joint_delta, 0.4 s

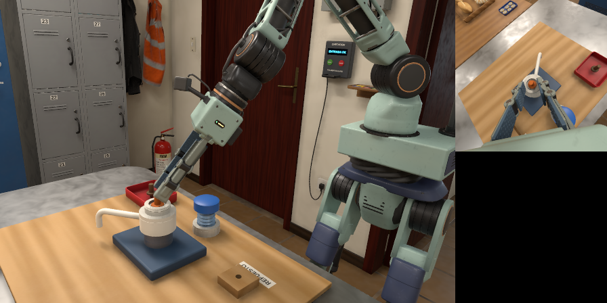R joints 37 41 42 104 -85 37 -88, 654 -133 148, 49 -30 -82, -53 -85 -1, 32. Torso joints 417. Camera 978 363 408, -66 -69 -31, -73 68 4

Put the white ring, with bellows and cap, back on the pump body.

R591498598475711573270542 T499
